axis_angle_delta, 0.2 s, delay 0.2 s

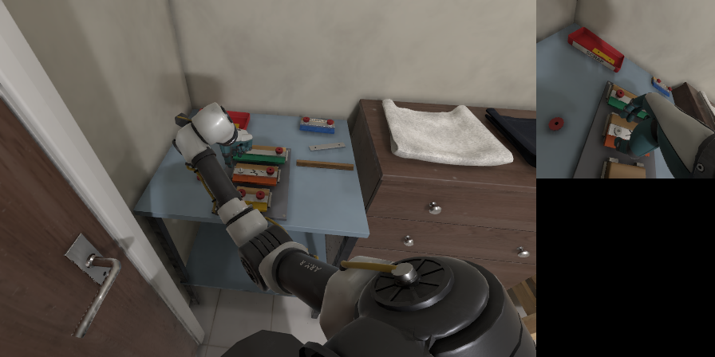R 583 -353 98, 1 0 -100, 53 -85 0, 37, tips 15 21 124, 24 73 125, 6 73 125, -10 40 66, -21 39 59. Base. Head -39 44. Camera 70 -55 611, 53 -45 -72, -63 -77 2

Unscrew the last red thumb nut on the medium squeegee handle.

position: -5.8 -6.5 -0.9; rotation: 0.01 0.01 -1.00 36.3; gripper: 3.8; thumb: 0.0 0.0 0.0; index: -0.1 0.0 0.0; middle: 0.0 0.0 0.0; ring: 0.0 0.0 0.0; little: 0.0 0.0 0.0
base: 0.0 0.0 0.0
head: 0.1 0.0
